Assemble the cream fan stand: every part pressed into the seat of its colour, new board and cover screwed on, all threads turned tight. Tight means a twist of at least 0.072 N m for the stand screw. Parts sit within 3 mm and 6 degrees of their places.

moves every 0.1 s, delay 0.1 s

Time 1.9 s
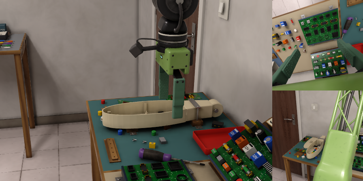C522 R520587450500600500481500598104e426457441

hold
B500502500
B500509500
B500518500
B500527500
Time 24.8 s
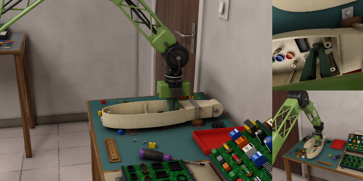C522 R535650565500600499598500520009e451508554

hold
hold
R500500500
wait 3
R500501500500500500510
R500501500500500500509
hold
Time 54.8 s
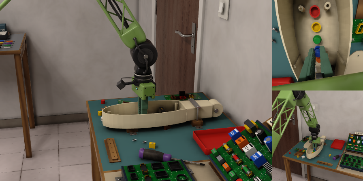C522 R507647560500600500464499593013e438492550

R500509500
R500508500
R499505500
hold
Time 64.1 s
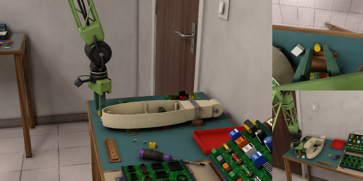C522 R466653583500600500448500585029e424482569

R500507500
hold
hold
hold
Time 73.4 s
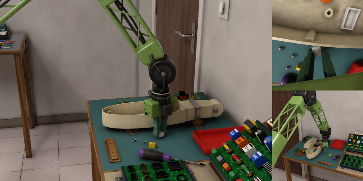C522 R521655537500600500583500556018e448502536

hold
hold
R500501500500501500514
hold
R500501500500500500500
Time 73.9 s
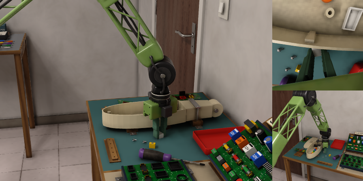C522 R521656537500600500584500555027e449503536

hold
R500497500
R500490500
R500484500500498500500
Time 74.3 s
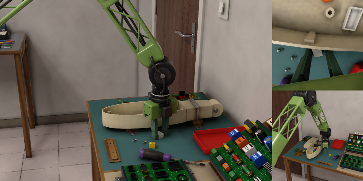C522 R521655537500600500583500555032e448502536

R500483500500494499500
R500485500500485498506
R499486499499474496500
R499488499499467495500
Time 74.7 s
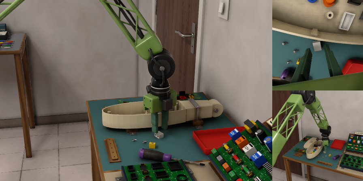C522 R521649537502600500576499565032e445498536

R499489500499465495500
R499490500499466495500
R499494500499467495500
R499498500499467495500
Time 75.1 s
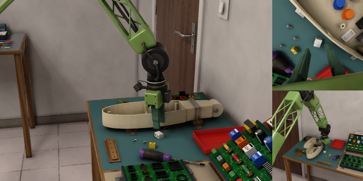C522 R521644537510599502528495596038e440492535

R499502500499469496500
R499505500499471496500
R499507500499471496500
R499508501499472496500
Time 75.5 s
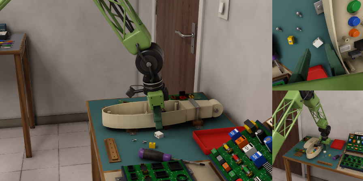C522 R521645537514599505487496599038e439492533

R499509501500474496500
R498508501500478497500
R499505500500484497500
hold
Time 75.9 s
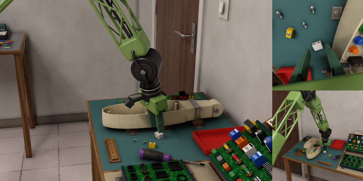C522 R520648537517598511451499587038e440493531

R500501500500498500500
hold
hold
R501507500500499500500
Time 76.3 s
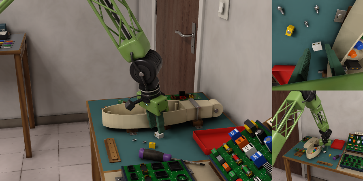C522 R520649537517598512444500583038e441493531

R502513501500498500500
R503515502
R502512502500500500461
R501507501
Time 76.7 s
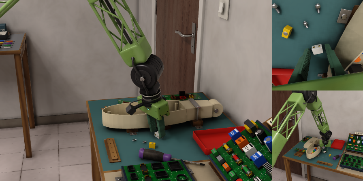C522 R521653538517598512443499582038e443497531

hold
hold
hold
hold
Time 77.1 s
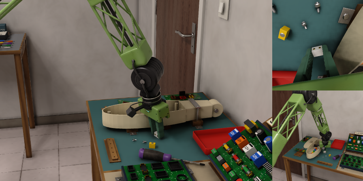C522 R521655538517598512443499582024e445498531

R500499499
R498493498498501503500
R494487496497502507500
R488487492494504514500
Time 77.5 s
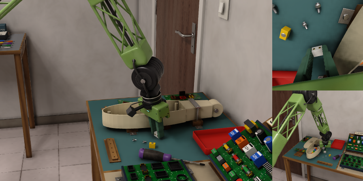C522 R521654537515598511444499583024e444497531

R484492487492506521500
R481494485490507525500
R478493484489508527500
R477492484488508529500
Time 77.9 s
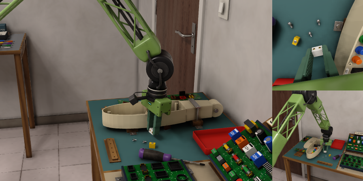C522 R514649532488599501452494587024e446499533

R477494483487508530500
R477497483487509531500
R476499484487510532500
R475501484487510534500
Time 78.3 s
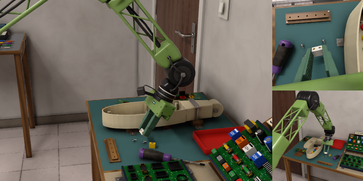C522 R504646525447584488467492594024e455512533

R477503486487509532500
R482505488489508528500
R487508492493505520500
R494513496497503510500
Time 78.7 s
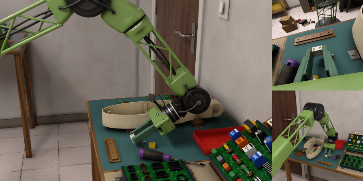C522 R494647519414549486483498598024e468533530

R498512499499501503500
R499506500
hold
R500500500500500500500
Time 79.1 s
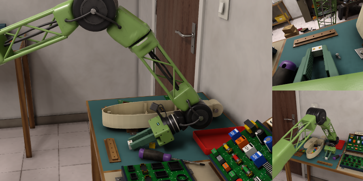C522 R493651518410541486485500599024e471541529

hold
hold
R500501500500500500514
hold
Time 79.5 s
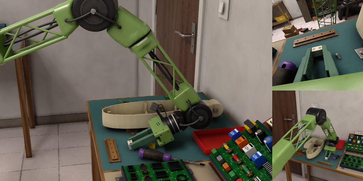C522 R493651518410541486485500599024e471541529

hold
hold
R503498501
R509495502
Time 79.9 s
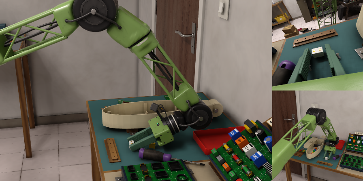C522 R493652518410541486485500599038e472541529

R513493502
R513491502500501500500
R508491502497505496500
R501493503493512491500
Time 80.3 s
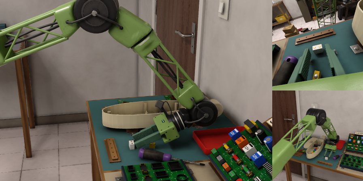C522 R498649519410541487486500599038e472542529

R497496503490519486500
R496500503487525481500
R497500503485529478489
R498501503484530478500
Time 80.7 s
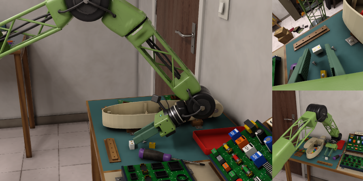C522 R497647520418557503514515598038e466530524

R499503502484530478500
R500503500485529477500
R500501499485529477500
R501502499484529478500
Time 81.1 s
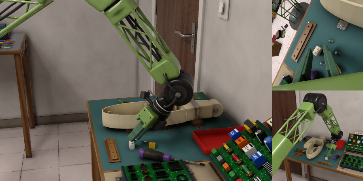C522 R496648521447583516561524575027e453510519

R501501497484529478500
R501500496484529477500
R501500496486525480500
R501499497490519485500
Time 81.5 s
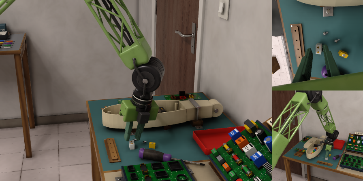C522 R497649520484598509593512535027e440493521

R501500497494512491500
R500499499497505496500
R501500500
hold
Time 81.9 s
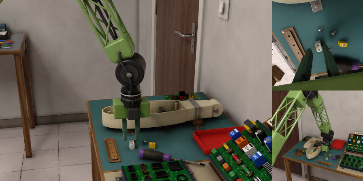C522 R497649519500600501599500515027e435488523

R500500499500500500500
R500504500
R501510500500498500500
R502515500
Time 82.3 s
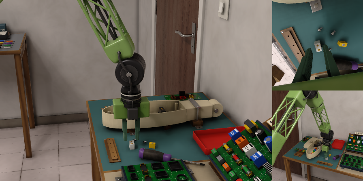C522 R497650519500600500599500515027e436489523

R501515499
R500511500500500500472
hold
hold
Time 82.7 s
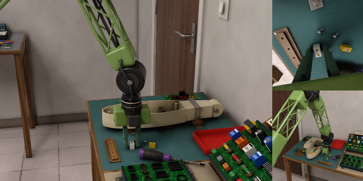C522 R497655518500600500599500517027e439492523

hold
hold
hold
hold
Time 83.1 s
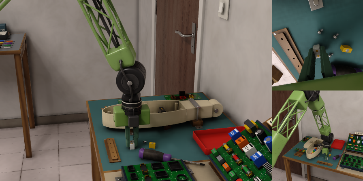C522 R497655519500600500599500517013e439492523

hold
R501495501
R503487503
R509479511
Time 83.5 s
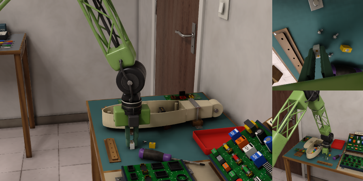C522 R497654519500600500599500517013e439492523

R517476523
R524474532500499500500
R528472535
R529472537500499500500
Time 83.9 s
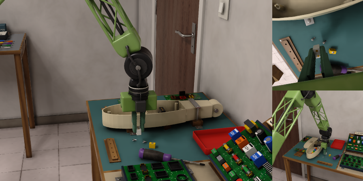C522 R506642530500600500598500518013e435488532

R530477538
R531484539
R532493541500499500500
R528500536
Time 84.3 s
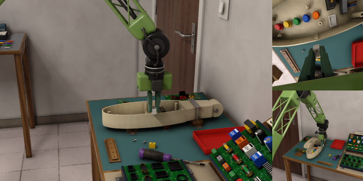C522 R520633546499600500598501518013e438491543

R521503526
R513508515
R506520508
R503529504
